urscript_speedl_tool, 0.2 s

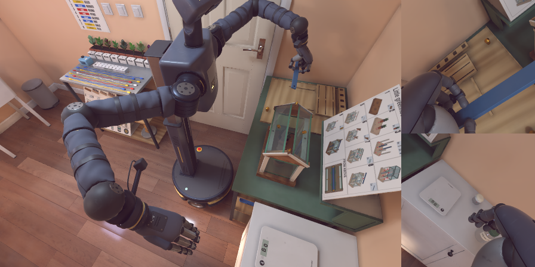R -113 554 111, 0 100 0, 96 0 -26, 96, tips 15 -12 123, 21 106 124, 4 106 125, -13 107 122, -28 104 102. L 450 623 866, -24 97 9, -90 -26 35, 9, tips 17 -30 106, 18 -63 108, 6 -45 62, -10 -43 56, -22 -42 51. Base. Camera 913, -6 79 61, 100 8 0

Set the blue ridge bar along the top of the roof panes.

speedl(in_tool([0.000, 0.000, 0.000, 0.00, 0.00, 0.00]), a=5) # right
rq_move(0) # right
set_thumb([0.000, 0.000, 0.000]) # right
set_index([0.000, 0.000, 0.000]) # right
set_middle([0.000, 0.000, 0.000]) # right
set_ring([0.000, 0.000, 0.000]) # right
set_little([0.000, 0.000, 0.000]) # right
speedl(in_tool([0.215, 0.002, -0.073, -0.20, 0.00, 0.00]), a=5) # left
rq_move(255) # left
set_thumb([0.000, 0.000, 0.000]) # left
set_index([0.000, 0.000, 0.000]) # left
set_middle([0.000, 0.000, 0.000]) # left
set_ring([0.000, 0.000, 0.000]) # left
set_little([0.000, 0.000, 0.000]) # left
set_base([0.000, 0.000, 0.00])
